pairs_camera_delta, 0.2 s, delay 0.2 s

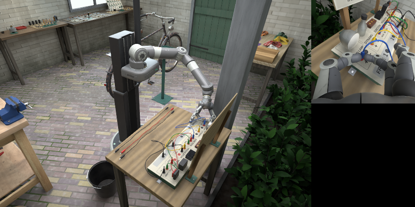R 357 133 1476, -18 91 -37, -98 -19 2, 4, tips 0 -16 159, 30 95 176, 0 11 161, -30 95 176. Base. Camera 1039, 1 -81 -59

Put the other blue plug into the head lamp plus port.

position x=-2 y=+5 z=+3 rotation rx=+0.1 ry=+0.0 rz=+0.6 grip=-4 thumb thumb_x=+0 thumb_y=+15 thumb_z=-9 index index_x=+0 index_y=-1 index_z=+0 middle middle_x=+0 middle_y=-24 middle_z=-17 ring ring_x=+0 ring_y=-1 ring_z=+0 | base forward=+0 left=+0 turn_left=+0.0
